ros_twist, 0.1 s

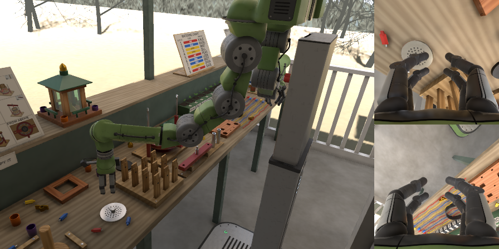R 112 -583 202, 0 0 -100, 72 69 0, 35, tips 18 -26 147, 18 26 147, -18 26 147, -18 -26 147. L 461 449 79, 1 1 -100, 69 -72 0, 32, tips 18 24 147, 18 -23 146, -18 -23 146, -18 23 146. Base. Camera -219 1011 785, 46 -77 -44, -85 -53 5

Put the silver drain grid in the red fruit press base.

right_twist: {linear: {x: 0.000, y: 0.000, z: 0.000}, angular: {x: 0.00, y: 0.00, z: 0.00}}
right_gripper: {position: 0.036}
right_thumb: {thumb_x: 0.000, thumb_y: 0.000, thumb_z: 0.000}
right_index: {index_x: 0.000, index_y: 0.000, index_z: 0.000}
right_middle: {middle_x: 0.000, middle_y: 0.000, middle_z: 0.000}
right_ring: {ring_x: 0.000, ring_y: 0.000, ring_z: 0.000}
left_twist: {linear: {x: -0.138, y: 0.042, z: 0.085}, angular: {x: 0.00, y: 0.00, z: 0.00}}
left_gripper: {position: 0.032}
left_thumb: {thumb_x: 0.000, thumb_y: 0.000, thumb_z: 0.000}
left_index: {index_x: 0.000, index_y: 0.000, index_z: 0.000}
left_middle: {middle_x: 0.000, middle_y: 0.000, middle_z: 0.000}
left_ring: {ring_x: 0.000, ring_y: 0.000, ring_z: 0.000}
cmd_vel: {linear: {x: 0.000, y: 0.000}, angular: {z: 0.00}}
